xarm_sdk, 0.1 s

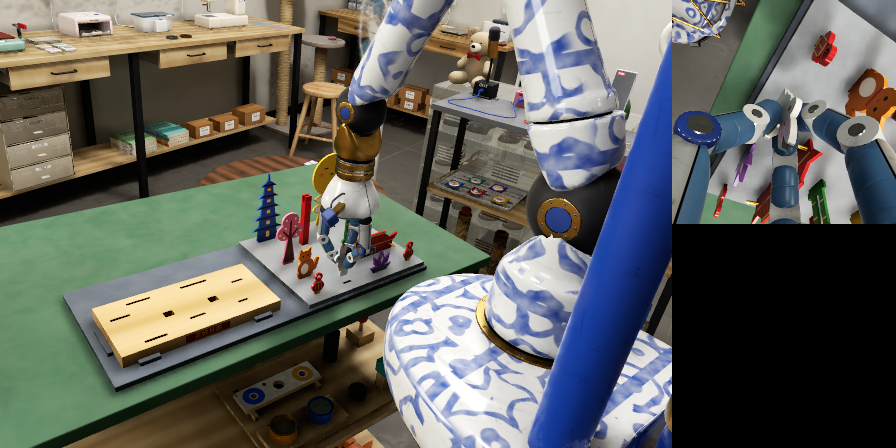R 385 51 858, 0 0 -100, 100 1 0, 0, tips 0 -10 146, 5 4 146, -6 4 145. Base. Camera -202 575 1334, 67 -57 -47, -61 -79 9
arm.set_servo_cartesian([384.9, 51.0, 857.6, -180.0, 0.0, 90.5])
arm.set_gripper_position(0)
arm.move_thumb(0.0, -9.6, 145.8)
arm.move_index(4.6, 4.2, 145.6)
arm.move_middle(-5.6, 4.2, 145.2)
base.move(0.0, 0.0, 0.0)

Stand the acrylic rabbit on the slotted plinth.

arm.set_servo_cartesian([380.2, 94.6, 871.3, -180.0, 0.0, 90.5])
arm.set_gripper_position(174)
arm.move_thumb(0.0, 15.2, 129.9)
arm.move_index(-23.2, -13.1, 119.6)
arm.move_middle(22.1, -12.8, 119.7)
base.move(0.1, 0.1, 0.0)
